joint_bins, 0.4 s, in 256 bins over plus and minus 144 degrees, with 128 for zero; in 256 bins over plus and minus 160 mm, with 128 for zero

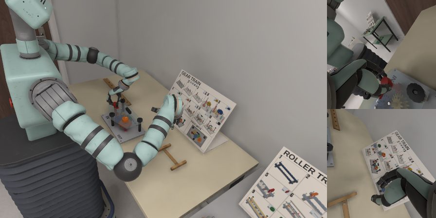R joints 28 55 -12 106 89 -87 25, 501 -301 167, -1 0 -100, 87 50 0, 28, tips 13 19 105, 20 59 105, 5 60 105. L joints 71 29 -71 88 154 -137 -69, 363 78 111, 0 3 -100, 96 -29 -1, 18, tips 13 -22 105, 20 -53 106, 5 -54 105. Torso joints 287. Base. Camera -8 -872 807, 49 64 -59, 82 -56 7

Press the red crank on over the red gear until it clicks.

128 128 128 128 128 128 128 89 128 128 128 128 128 128 128 128 128 127 128 128 128 127 128 127 10 127 129 128 129 127 129 128 127 128 128 128 128 128
